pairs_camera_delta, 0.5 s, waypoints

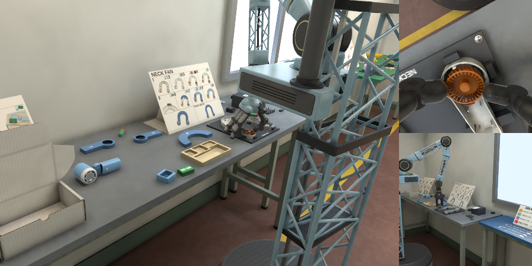R 232 -7 1535, -7 91 41, -95 6 -32, 39, tips 0 -33 157, 30 97 175, 0 30 158, -30 107 171. Base. Camera 626, 7 -91 -40

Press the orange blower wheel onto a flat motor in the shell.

position x=+0 y=-4 z=-2 rotation rx=-0.1 ry=+0.0 rz=-0.1 grip=+2 thumb thumb_x=+0 thumb_y=-2 thumb_z=+0 index index_x=+0 index_y=+1 index_z=+0 middle middle_x=+0 middle_y=+0 middle_z=+1 ring ring_x=+0 ring_y=+2 ring_z=-1
